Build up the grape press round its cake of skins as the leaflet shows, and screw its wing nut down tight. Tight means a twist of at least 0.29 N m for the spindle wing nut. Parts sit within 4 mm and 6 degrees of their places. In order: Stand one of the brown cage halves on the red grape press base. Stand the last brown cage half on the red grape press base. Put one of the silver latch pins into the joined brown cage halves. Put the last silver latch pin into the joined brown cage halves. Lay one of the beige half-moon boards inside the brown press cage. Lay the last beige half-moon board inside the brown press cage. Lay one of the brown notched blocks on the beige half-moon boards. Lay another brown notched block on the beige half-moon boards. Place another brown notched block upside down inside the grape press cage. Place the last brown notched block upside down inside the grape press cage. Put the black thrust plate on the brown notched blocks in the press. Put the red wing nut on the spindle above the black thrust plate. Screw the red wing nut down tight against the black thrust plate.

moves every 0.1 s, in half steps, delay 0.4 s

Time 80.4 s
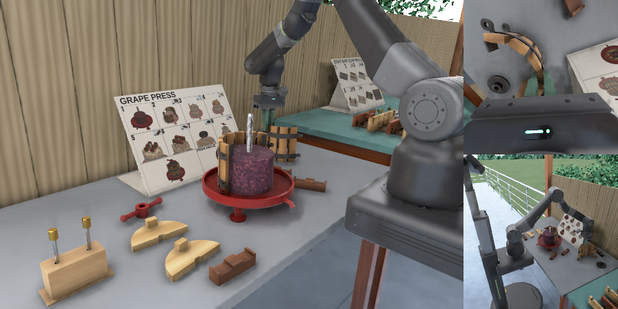C521 R533580545500600500414500449011e557461478

hold
R501494497
hold
hold
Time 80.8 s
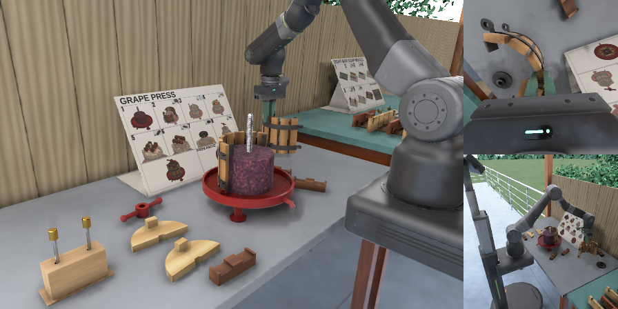C521 R534572545500600500414500449011e559458476

R500480491502496499500
R501460481502492499500
R501438461500482500500
R502424440500472500500
R501414422500466500500
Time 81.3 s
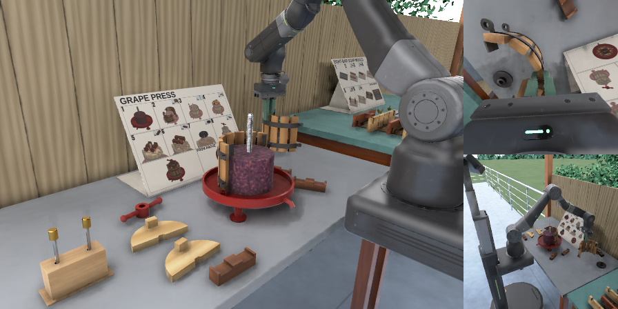C521 R534571545500600500414500448011e559457475

R501412413500460500500
R501414410500458500500
R501418406499456498500
R502420403499454498500
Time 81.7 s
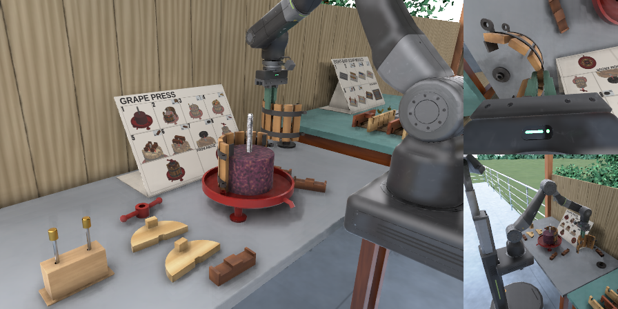C521 R534557535500600500424500435011e563448466

R501422402500454500500
R502426399500454500500
R501430397499452498500
R501434397500450500500
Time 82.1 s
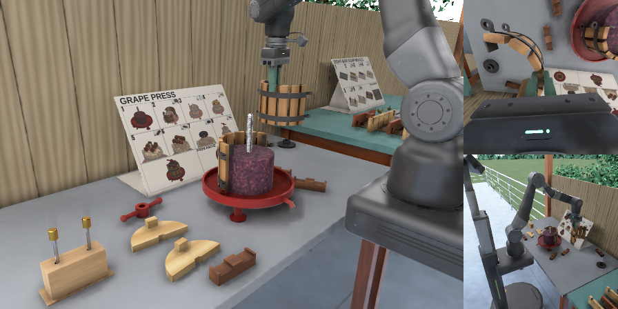C521 R534539516500600500449500414011e571434447

R502436394500448500500
R502442390500448500500
R502450385500446500500
R500464382500444500500
